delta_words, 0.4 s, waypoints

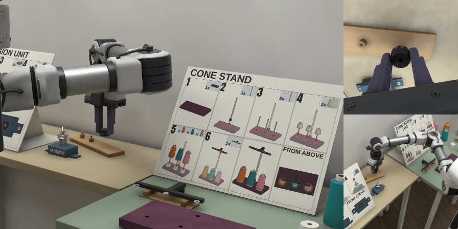R -176 414 1578, 0 100 1, 86 0 -51, 28. Camera 479, 1 23 97, 100 -4 0

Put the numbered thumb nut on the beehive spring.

R left 51 up 49 near 19 tipaway 0 close 11
